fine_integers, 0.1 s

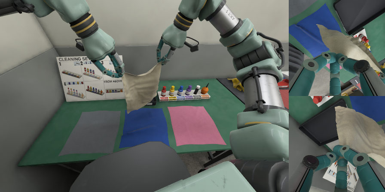R 510 -236 315, 31 23 -92, -30 94 14, 0, tips 0 -2 146, 10 -4 148, 6 9 145. L 452 -29 316, 11 -36 -93, 96 -19 19, 0, tips 0 4 148, 6 -3 148, -4 -7 146. Base. Head -17 43. Camera 105 -26 506, 70 -22 -68, -30 -96 0
51027,-23561,31510,-3944,27559,2674,0,0,-200,14564,976,-437,14800,553,890,14546,45207,-2891,31620,21787,17292,-1968,0,0,388,14814,621,-350,14802,-428,-711,14645,0,0,0,-3002,7500

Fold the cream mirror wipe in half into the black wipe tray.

51028,-23559,31514,-3946,27558,2668,4552,0,2323,12716,-2923,-1693,11592,2998,-1766,11593,45207,-2888,31621,21785,17293,-1969,4324,0,-2599,12576,-2832,1630,11608,2543,1450,11794,0,-7,-1,-3016,7498
